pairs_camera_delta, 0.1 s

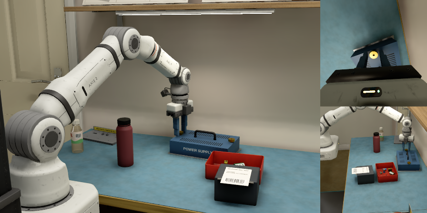R 81 99 1565, 3 97 25, 67 -20 71, 34. Base. Camera 546, -2 -97 -24

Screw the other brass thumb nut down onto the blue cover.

position x=+0 y=+0 z=-1 rotation rx=-0.9 ry=-26.2 rz=-6.4
